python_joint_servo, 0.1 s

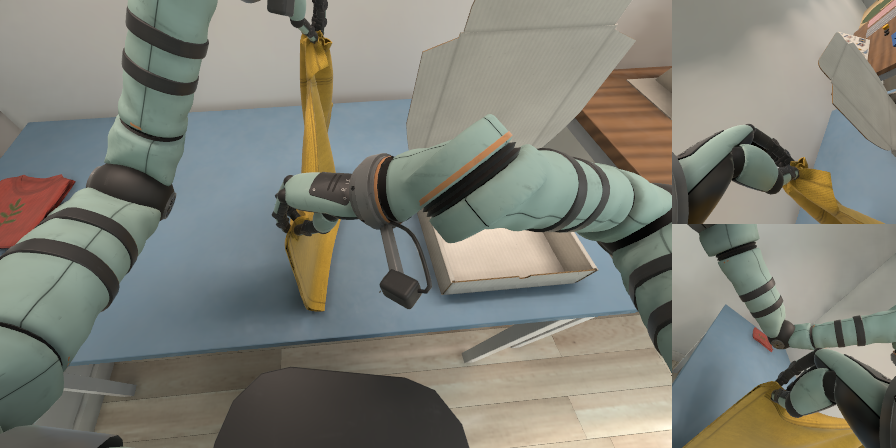R joints 70 34 -48 138 78 -84 62, 312 71 277, 10 30 -95, 31 89 32, 0, tips 14 38 102, 19 51 106, 1 48 105. L joints 68 24 -10 100 75 -115 55, 585 82 373, 28 -15 -95, -84 44 -32, 0, tips 16 -36 103, 18 -48 105, 7 -46 104. Torso joints 258. Base. Head 5 50. Camera 126 7 572, 55 6 -83, 9 -100 -1
right.servo_j([1.217, 0.597, -0.832, 2.401, 1.368, -1.461, 1.090])
right.gripper.move(0.000)
right.move_thumb(0.014, 0.038, 0.102)
right.move_index(0.019, 0.051, 0.106)
right.move_middle(0.001, 0.048, 0.105)
left.servo_j([1.194, 0.420, -0.179, 1.753, 1.314, -2.012, 0.951])
left.gripper.move(0.000)
left.move_thumb(0.016, -0.036, 0.103)
left.move_index(0.018, -0.048, 0.105)
left.move_middle(0.007, -0.046, 0.104)
torso.move(0.258)
base.move(0.000, 0.000, 0.000)
head.move(0.087, 0.872)

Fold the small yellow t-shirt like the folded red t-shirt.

right.servo_j([1.216, 0.521, -0.904, 2.353, 1.302, -1.473, 1.101])
right.move_thumb(0.018, 0.069, 0.082)
right.move_index(0.016, 0.024, 0.091)
right.move_middle(0.004, 0.036, 0.099)
left.servo_j([1.137, 0.456, -0.160, 1.774, 1.360, -2.015, 0.912])
left.move_thumb(0.018, -0.069, 0.081)
left.move_index(0.016, -0.023, 0.091)
left.move_middle(0.004, -0.035, 0.098)
head.move(0.090, 0.872)
